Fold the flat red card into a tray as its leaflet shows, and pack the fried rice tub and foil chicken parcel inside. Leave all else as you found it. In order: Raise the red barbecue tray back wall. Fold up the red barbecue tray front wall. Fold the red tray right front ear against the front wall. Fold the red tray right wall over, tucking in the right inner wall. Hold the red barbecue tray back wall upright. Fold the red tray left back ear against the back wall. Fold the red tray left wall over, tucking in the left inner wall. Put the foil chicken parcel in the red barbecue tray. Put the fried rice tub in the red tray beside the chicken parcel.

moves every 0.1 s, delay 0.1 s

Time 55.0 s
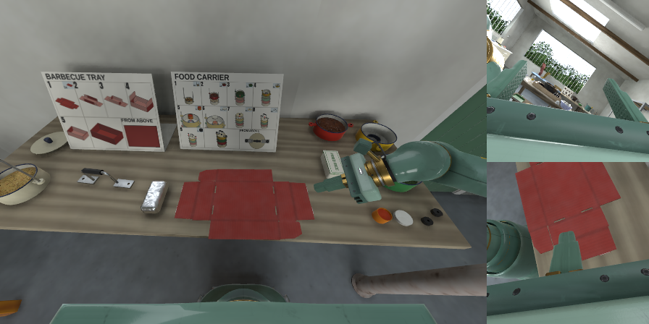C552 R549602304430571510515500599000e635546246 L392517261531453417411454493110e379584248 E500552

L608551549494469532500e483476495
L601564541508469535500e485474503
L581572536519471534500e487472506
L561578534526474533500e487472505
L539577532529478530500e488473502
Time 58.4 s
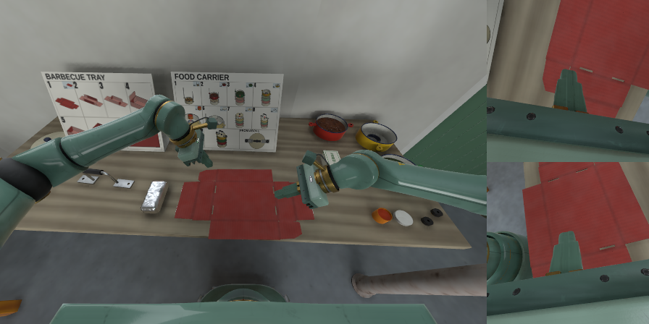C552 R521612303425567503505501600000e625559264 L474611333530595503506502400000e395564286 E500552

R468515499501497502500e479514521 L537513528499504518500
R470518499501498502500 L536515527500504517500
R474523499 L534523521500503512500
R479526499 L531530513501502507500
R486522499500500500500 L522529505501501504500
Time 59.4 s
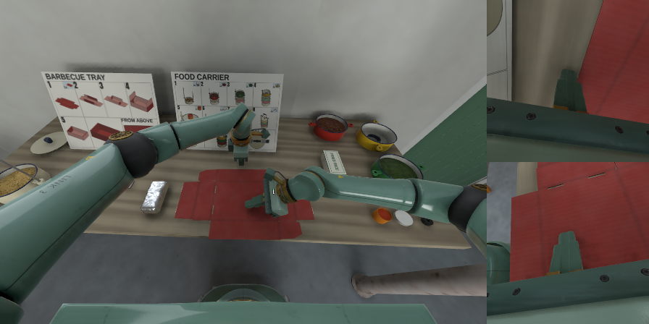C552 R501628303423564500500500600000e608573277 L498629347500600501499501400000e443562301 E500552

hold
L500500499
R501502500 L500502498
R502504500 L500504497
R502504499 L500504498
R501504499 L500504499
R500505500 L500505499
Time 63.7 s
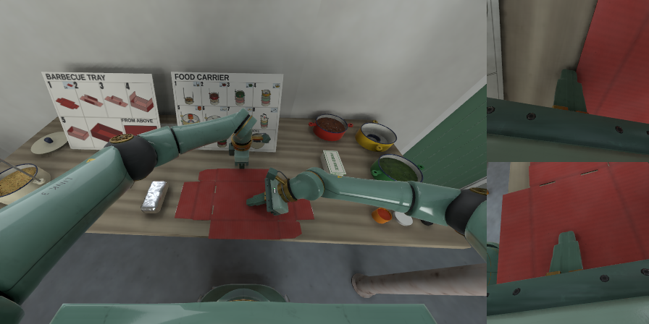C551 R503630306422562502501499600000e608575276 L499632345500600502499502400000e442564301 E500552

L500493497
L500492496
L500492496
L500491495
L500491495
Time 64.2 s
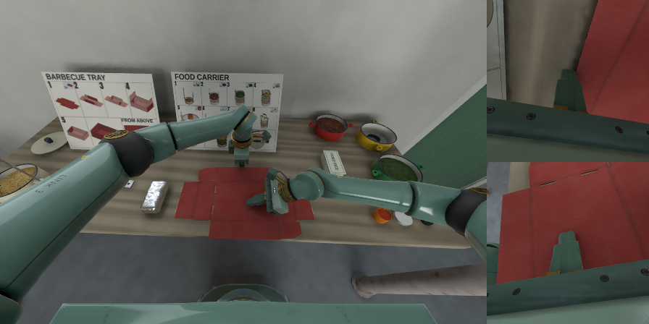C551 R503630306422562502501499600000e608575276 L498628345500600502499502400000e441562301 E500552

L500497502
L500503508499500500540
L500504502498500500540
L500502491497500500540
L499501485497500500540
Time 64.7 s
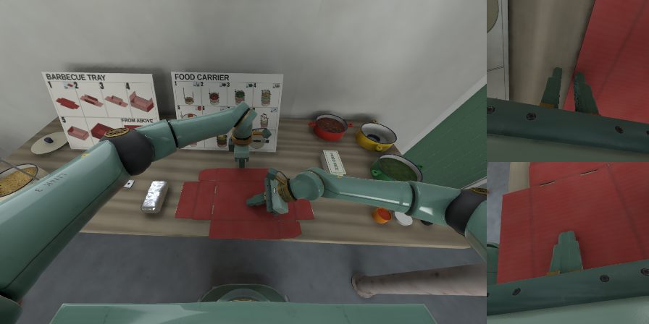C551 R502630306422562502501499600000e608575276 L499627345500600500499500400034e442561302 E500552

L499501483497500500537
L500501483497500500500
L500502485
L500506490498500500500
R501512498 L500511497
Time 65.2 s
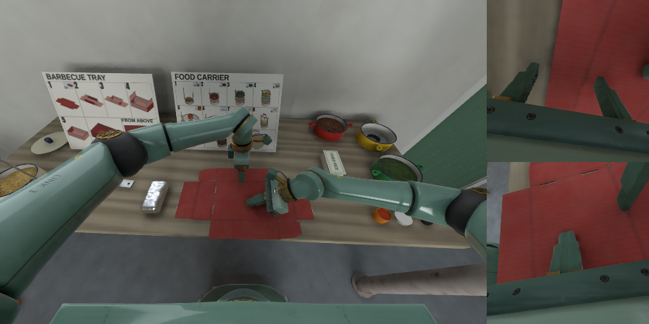C551 R503630306422562502501499600000e608575276 L498628336500600496499496400080e437562302 E500552

L500511499
L500507497
L500504495
L500501494
L500496495
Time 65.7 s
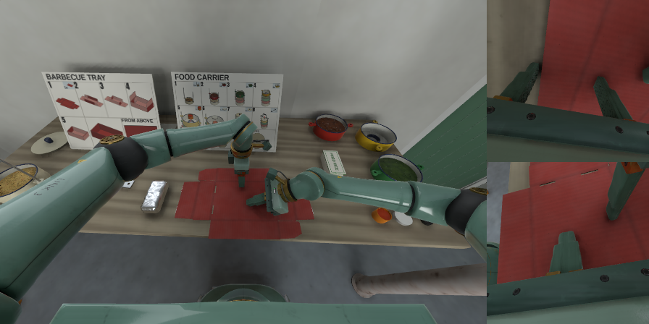C551 R503630306422562502501499600000e608575276 L498632334500600495499495400080e437564301 E500552

L500491496
L500489495
L500489494
L500490493e495499500
L500490491
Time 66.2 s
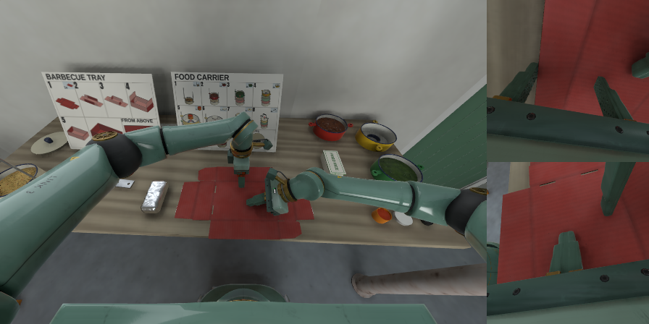C551 R502630306422562502501499600000e608575276 L498627332500600495499495400081e434562301 E500552

L500489489
L501491488499500499500
L504496489502500493500
L507499490504500487489
R501511498 L506500491502500484500
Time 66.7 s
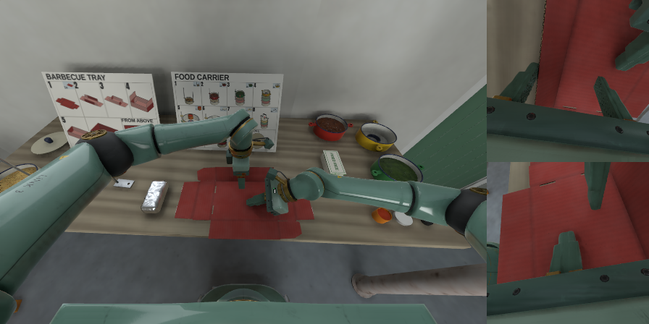C551 R502630306422562502501499600000e608575276 L499623327504600498499498400081e430562301 E500552

R501510498 L503501492499500484481
R501509498 L500501493499500483500
R501508498 L499501494499500483485
L499501494499500484500
L500502494499500484488
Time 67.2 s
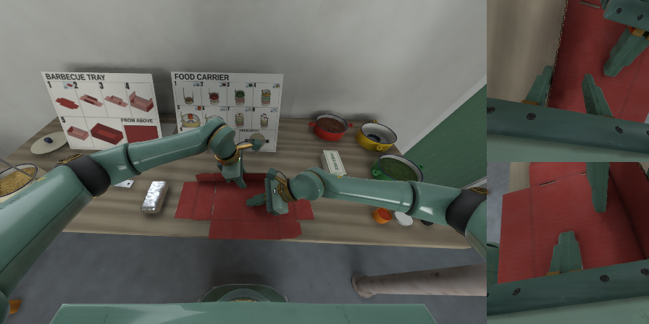C551 R503630306422563502501499600000e608574276 L500622323533594500499501400042e416572293 E500552

L500502493499500488500
L500501492499500493500
L500501494
L500500499
L500497507
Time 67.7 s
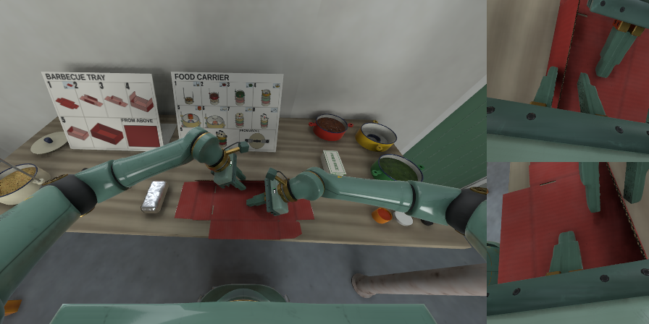C551 R503630306422563502501499600000e608574276 L500623321550587500499500400030e408578287 E500552

L500493514
L500490516
R501507499 L498487515
R501503499 L486483506500500502500
R501499499 L473481494500500504500e479488496
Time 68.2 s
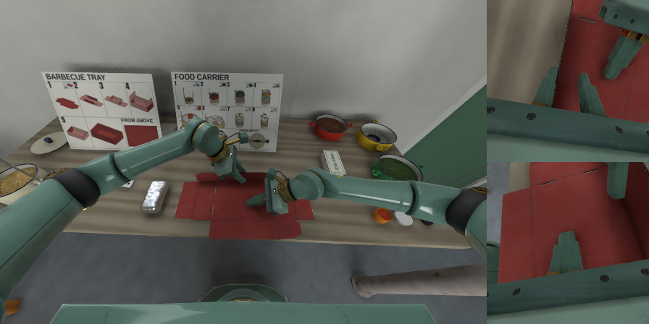C551 R503630306422563502501499600000e608574276 L500619327550587499499500400030e410575290 E500552

R500495502 L473486475500500505500e474493489
R500493507 L480494459500500505500
R500495512 L490500453500500508500
R500499515 L499504452500500512540
R501501516 L507506455499501516540
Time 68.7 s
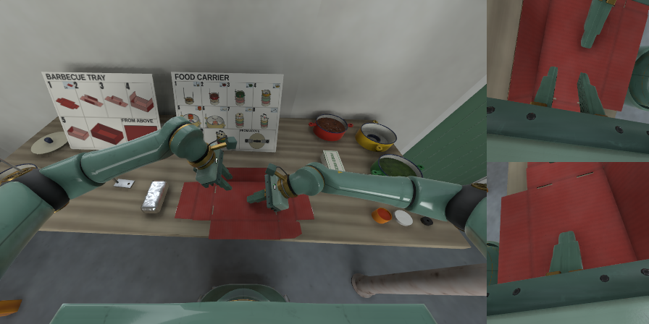C552 R503629309423564501501500600000e608573278 L489613312541591500499500400030e399572286 E500552

R501501517 L512507456499501518529
R501500517 L515509458500500519500
R500500515 L515512463501500517500
R500500509 L513519475507500513500e542489519
R500500503 L510526487512500509500e537486515
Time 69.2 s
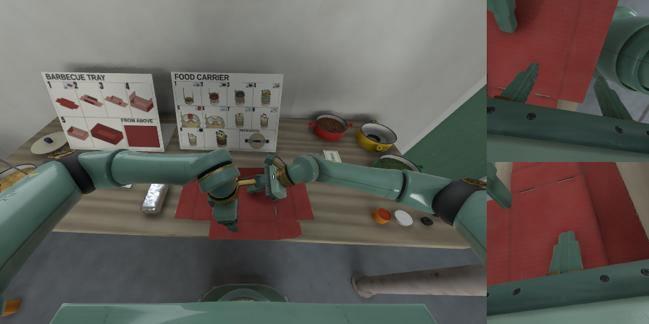C552 R503629317423564501501500600000e604573280 L494618290510599501499501400080e416568295 E500552

L506524494512500506500e529488510
L504516498508500503500e520491506
L502508499504500501500e510495503
hold
hold
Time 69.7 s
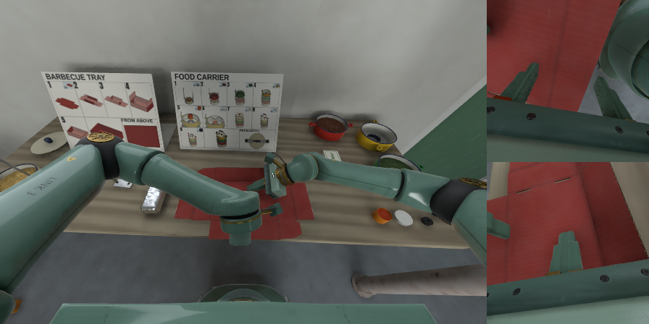C552 R503629318423564501501500600000e604573280 L498628286500598518498518402080e430562300 E500552

R500500500
L500500500
hold
L500500500
L500500500
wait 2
R500502499 L499507499e501499501
R500505499 L498513498e503498501
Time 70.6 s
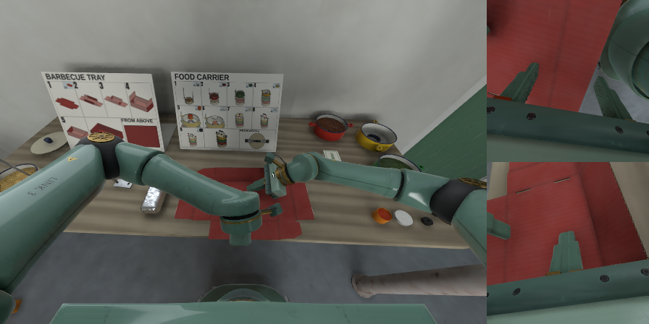C552 R503629318423564501501500600000e604573280 L498628286500598517498517402080e430563300 E500552

R500507500 L499513500e503498501
R500507500 L500510503e502498500
R500509499 L500506505e501497501
R501511499 L500502506e501495502
R501512498
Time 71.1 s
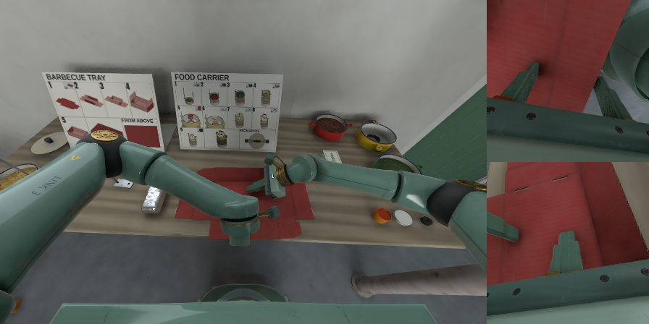C551 R503631319423563502501499600000e603575280 L497634288500598518498518402080e431561301 E500552

hold
hold
L500499502
L500499503e502494502
hold
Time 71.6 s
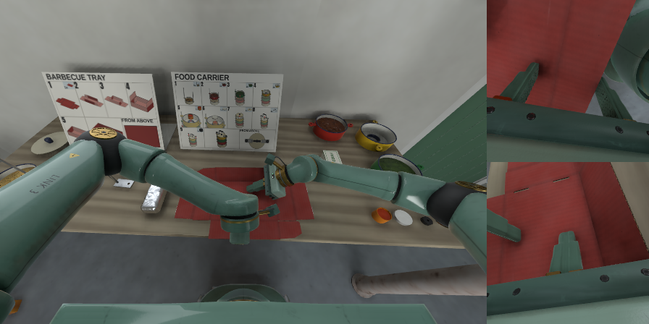C551 R503630319422562502501499600000e603575280 L497634289500598517498517402080e431560302 E500552

hold
L500500503
R501513498 L500500504
L500497504500500500500
L500494504499500500500
L500493504498500500500
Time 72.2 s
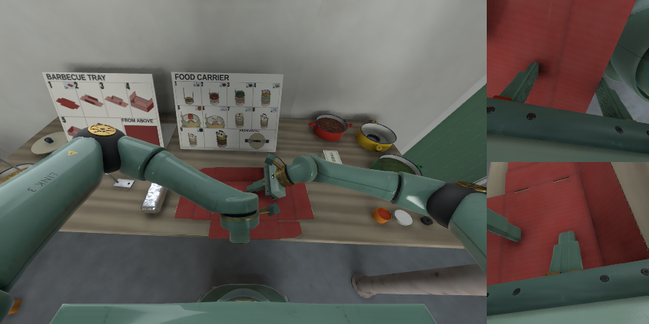C551 R503630319422562502501498600000e603575280 L497633289500599516498516401081e431559302 E500552

L500493505
L500493505499500500500
L500492506498500500500
L500491507497499500500
L500491508497500500500
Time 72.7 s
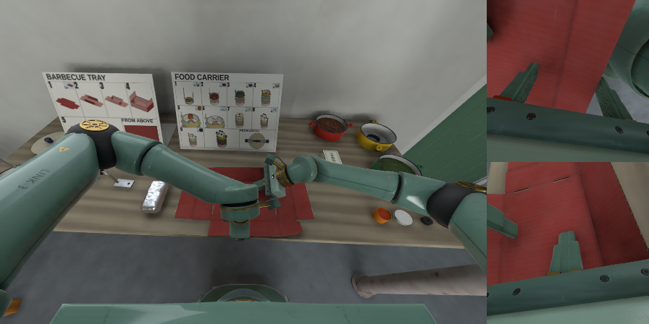C551 R503630319422562502501498600000e603575280 L497629290500599512498512401081e430557303 E500552

L501490510497500500500
L501490511497500500500
L500491513498500500500
L501492513498499499500
L504496510496499494500
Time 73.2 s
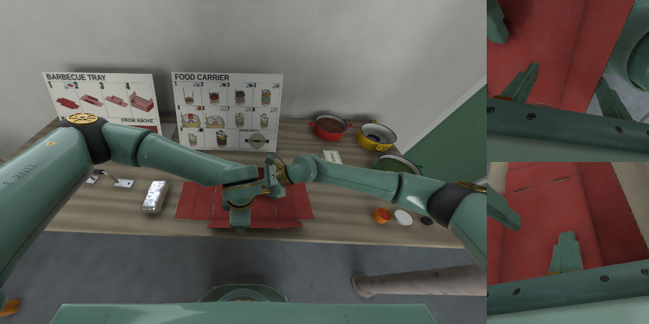C551 R503630319422562502501498600000e603575280 L497624294500600506498506400080e428553303 E500552

L507500506495500488486
R501512499 L505501501497500486500
R501511499 L502502498499500486480
R501510498 L501503497500500485500
R501509498 L499505497500500484481
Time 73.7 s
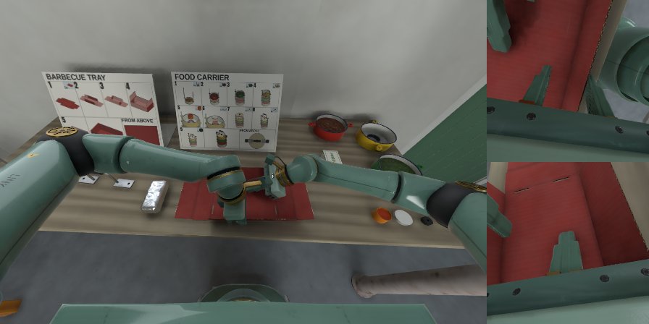C551 R503630319422562502501499600000e603575280 L499624294521598499499499400047e418558300 E500552

L499506497500500483500
L499507498500500484488
L499506499500500486500
L499505500500500490500
L500503501501500494500
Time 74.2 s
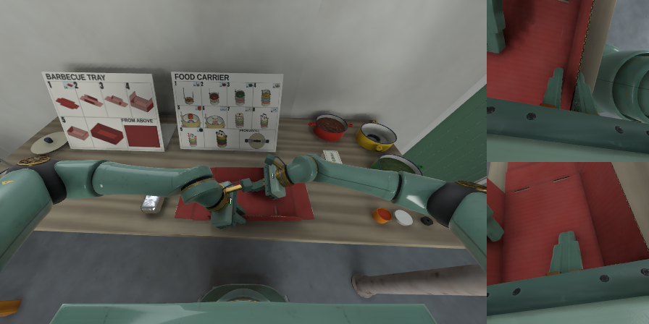C551 R503630319422563502501499600000e603575280 L499627292547588499499500400016e402568290 E500552

hold
L500501501
L500501501499500500492
hold
hold
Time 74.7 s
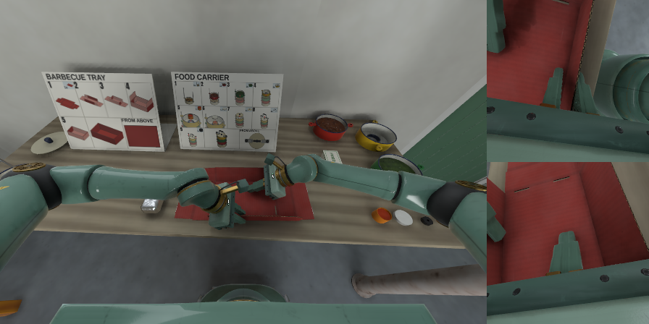C551 R503630319422563502501499600000e603575280 L499627292550587499499500400006e400570287 E500552

hold
L500500501500500500493
hold
hold
hold
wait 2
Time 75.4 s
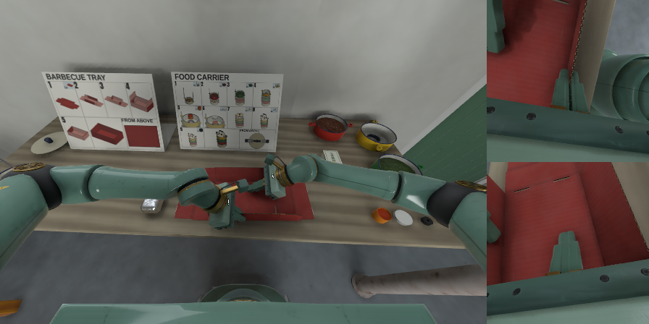C551 R503630319422563502501499600000e603575280 L499627292550587499499500400001e400570287 E500552

R503497499
R506483498498500497500
R508466498499500497500
R513459493500500497500
R522469482500500497500
R531483472500500497500
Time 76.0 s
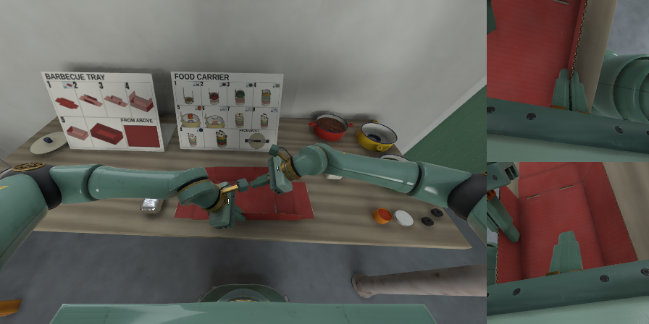C552 R507618317425566501502500600000e609567280 L499627293550587499499500400001e400570287 E500552

R535492466
R535496464499500498500
R535497463499499497500
R535498464499499497500
R533504466
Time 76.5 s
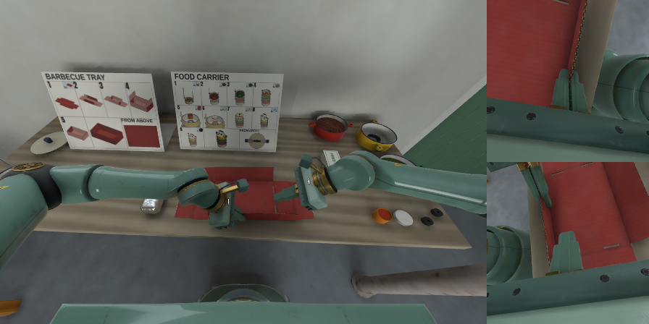C552 R525613300428570502502499600000e625558264 L499627292550587499499500400001e400570287 E500552

R529513470499500498500
R518523481
R507528495500499499500e499505500
R503520511
R503507524
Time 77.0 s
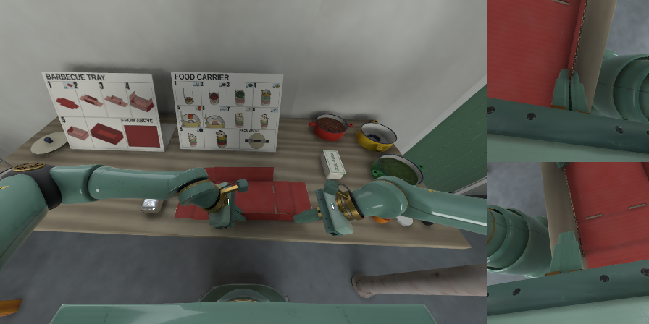C552 R537621288430572501502500600000e632555251 L499627293550587500499500400001e400570287 E500552

R497500529
R488499530
R479500525 L500501499500501500500
R473500517
R471499506
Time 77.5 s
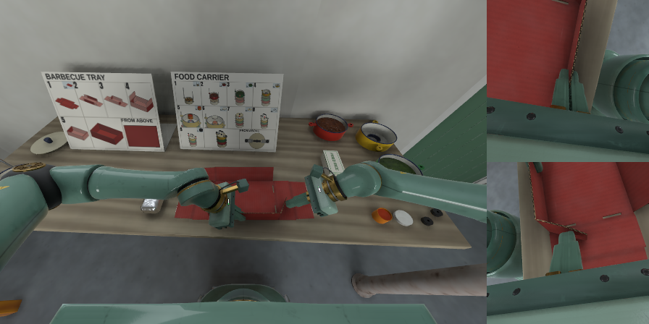C552 R532623302431572500501500600000e626559262 L499627293550587500499500400001e400570287 E500552

R471499498
R475499491
R480499486
R485500484e496502504
R490500485
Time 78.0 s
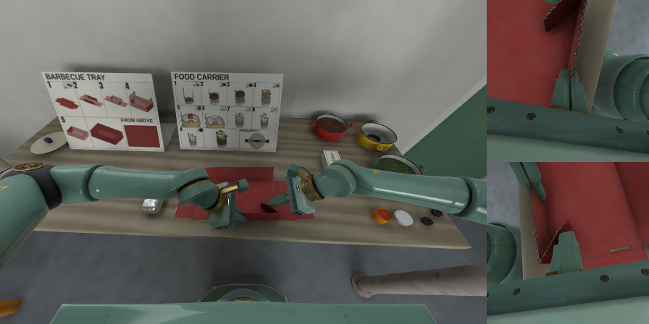C552 R518623301431572501501500600000e619564270 L499627293550587500499500400001e400570287 E500552

R495500489
R497500493
R499500496
hold
hold
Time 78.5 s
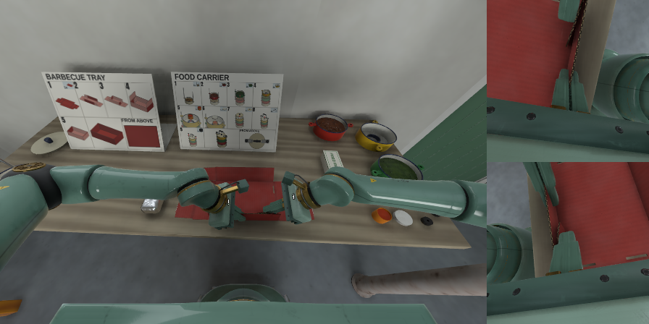C552 R515623296431572501502500600000e619564270 L499627292550587499498500400001e400570287 E500552

R500500499
R500500500499501500500
R503500505498505499500
R507500510497509497500
R512500513496513496500
R515499515495516495500
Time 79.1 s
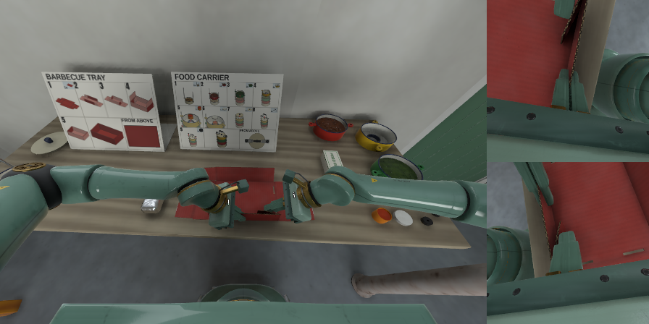C552 R517623298432573504509502600000e619564270 L499627292550587499498500400001e400570287 E500552

R517499512495516495500
R518499510495516495500
R520500509494517494500
R520499509494516494500
R519498510495516495500
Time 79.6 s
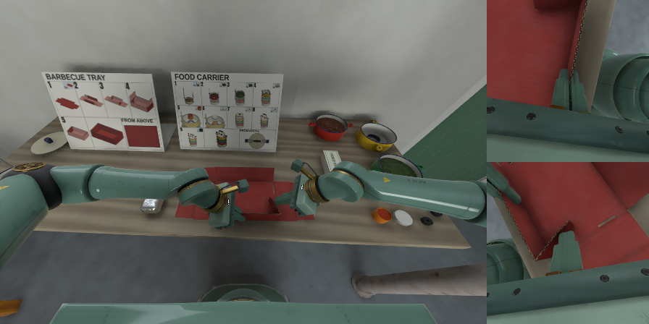C552 R526623305443581516539510592000e622563267 L499627292550587499498500400001e400570287 E500552

R518498511495516495500
R518498511495516495500
R518498512495516494500
R519498510495516494500
R519498507495516495500
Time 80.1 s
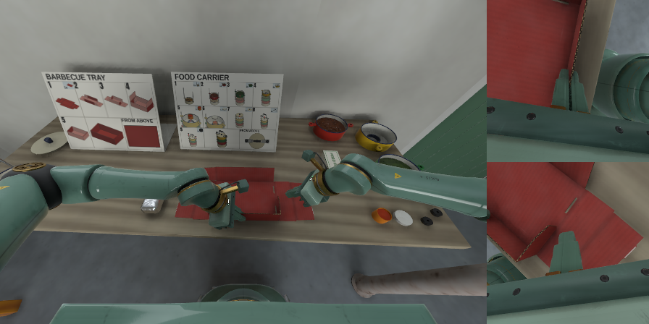C552 R537622311457587523566513574000e623560266 L499627292550587499498500400001e400570287 E500552

R520498505495516495500
R521499503494516494500e502492501
R522500501494516494500
R522500499495517494500
R522500499495517495500
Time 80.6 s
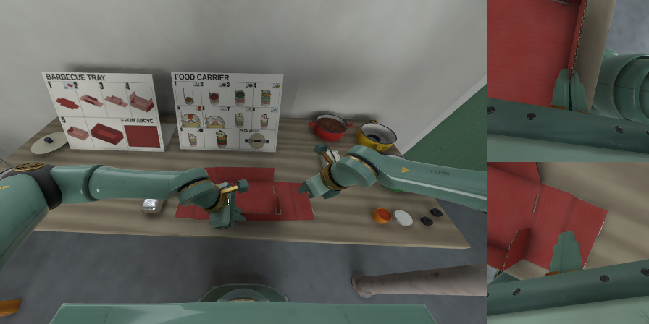C552 R548622313473593524586512549000e625557265 L499627292550587499498500400001e400570287 E500552

R522499499494516495500
R520501500494516494500
R518503500495516494500
R513509499495516494500
R507514499495515495500
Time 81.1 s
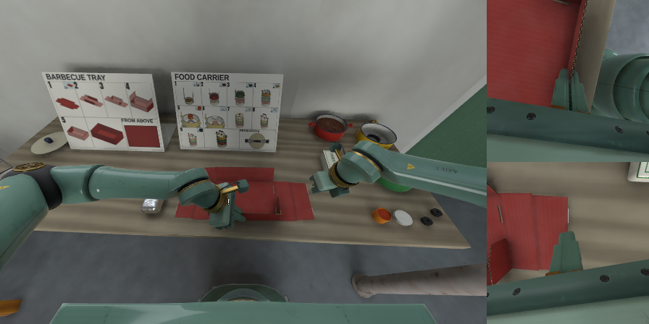C552 R559623313490597520598506519000e625556265 L499627292550587499498500400001e400570287 E500552

R502514499495512496500
R500511500497509496500
R500506500499505498500
R500502500
hold
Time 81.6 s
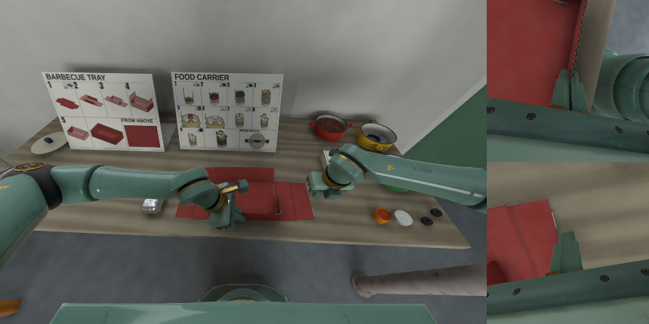C552 R561629313500599514600500499000e622559269 L499627292550587499498500400001e400570287 E500552

hold
R500500498
R500501496
R500502495
R500502495
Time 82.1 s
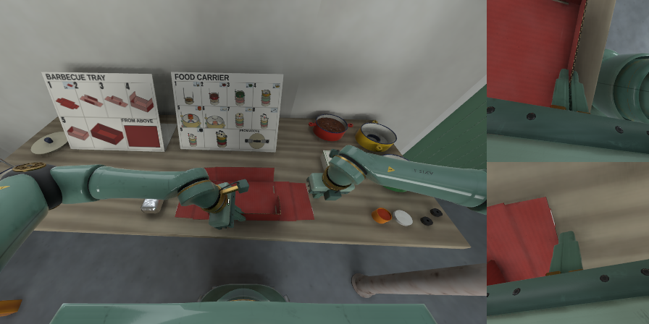C552 R561629312500599514600500499000e622559268 L499627292550587499498500400001e400570287 E500552

R501503496
R501504498
R500504500
R500504500
R500505499
